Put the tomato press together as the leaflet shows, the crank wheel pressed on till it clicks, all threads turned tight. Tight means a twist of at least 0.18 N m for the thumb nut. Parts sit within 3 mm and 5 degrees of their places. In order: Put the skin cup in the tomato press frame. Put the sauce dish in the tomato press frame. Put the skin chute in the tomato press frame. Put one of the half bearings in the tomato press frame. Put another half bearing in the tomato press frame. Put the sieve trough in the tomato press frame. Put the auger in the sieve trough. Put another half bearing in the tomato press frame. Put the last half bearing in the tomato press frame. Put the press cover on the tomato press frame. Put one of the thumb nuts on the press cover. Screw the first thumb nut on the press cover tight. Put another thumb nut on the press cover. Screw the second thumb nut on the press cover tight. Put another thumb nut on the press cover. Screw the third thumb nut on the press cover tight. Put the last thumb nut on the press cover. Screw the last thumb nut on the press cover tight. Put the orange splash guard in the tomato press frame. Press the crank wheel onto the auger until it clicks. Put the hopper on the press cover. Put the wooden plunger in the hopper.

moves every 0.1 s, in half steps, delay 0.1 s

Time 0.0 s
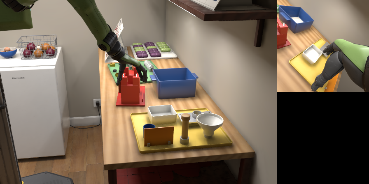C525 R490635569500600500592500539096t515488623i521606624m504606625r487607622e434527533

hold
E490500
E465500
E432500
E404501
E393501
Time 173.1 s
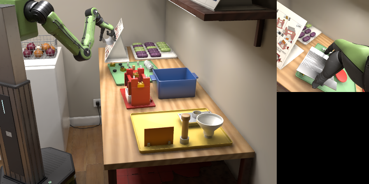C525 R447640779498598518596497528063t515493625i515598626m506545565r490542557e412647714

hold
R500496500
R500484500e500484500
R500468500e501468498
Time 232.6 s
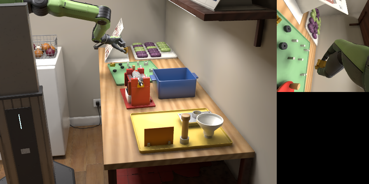C525 R476654765580556478535486593012t515529624i515565625m507545563r490542556e448586695

R484456470477508477500
R490472480483506484500
R496488493
hold
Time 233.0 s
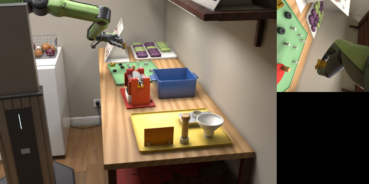C525 R473647760585541468538495592012t515529624i515565625m507545563r490542556e448586696

R500500500
hold
R500508500e500508500
R498522501e500522500
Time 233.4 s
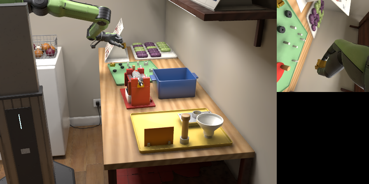C525 R473647760585541468538494592012t515529624i515565625m507545563r490542556e448587696

R498538501e500538500
R498550501e499548498
R498558501e500552496
R498558501t500517495r500501500e500552496
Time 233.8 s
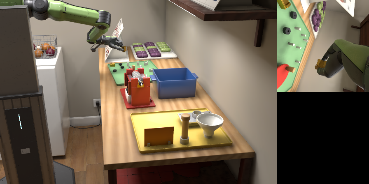C525 R473656760585542468538495592012t515529624i515565625m507545563r490542556e448596696

R498552501e499550498
R498548501e500546500
R498548501e500546500
R497548502e500546500
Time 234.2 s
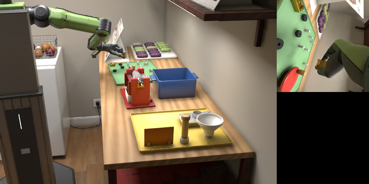C525 R474666759585542468538495593011t515529624i515566625m507545563r490543556e448606695

R497544502e500546500
R498534501e499542503
R498518501
hold
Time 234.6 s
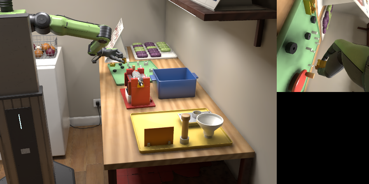C525 R473675760585541468538495592011t515529624i515566625m507545563r490543556e448614696

hold
hold
hold
R500504500500500500500
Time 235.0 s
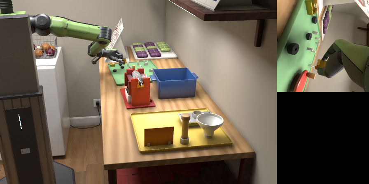C525 R473675760585541468538495592011t515529624i515566625m507545563r490543556e448614696

R500522500500498507500
R500542500498494513500
R502550499499494517500
R500546500499496514500
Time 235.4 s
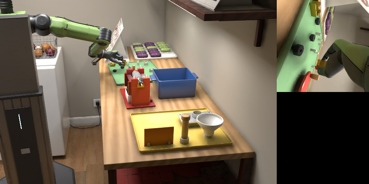C525 R473681760583546469536498593011t515529624i515566625m507545563r490543556e448617693

R498530501501498509500
hold
hold
hold
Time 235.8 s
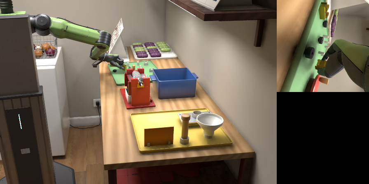C525 R473686760581551470535500594011t515529624i515566625m507545563r490543556e447620692

R500504500
R500514500e500514500
R500524500e500524500
R498522501e498524497
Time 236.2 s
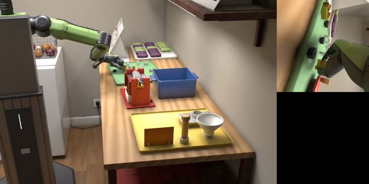C525 R474689760581551471535499594011t515529624i515566625m507545563r490543556e447623692

hold
hold
R499500498
hold
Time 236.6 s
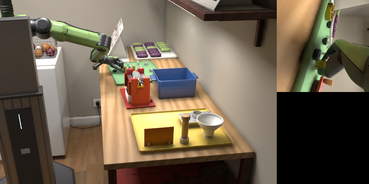C525 R473690760581551471535499594011t514529624i515566625m507545563r490543556e447624692

hold
Rt501512497i502488497
Rt501503499i501496499
Rt500499500i500501500
Rt500498500i500502500
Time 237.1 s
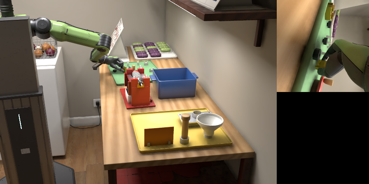C525 R473690760581551471535499594014t515527624i515567625m507545563r490543556e447624692

Rt500497500i500503500
Rt500495500i500504500
Rt500491500i500508500m500499505r500498505
Rm500498507r500497506
Rm500498508r500498508
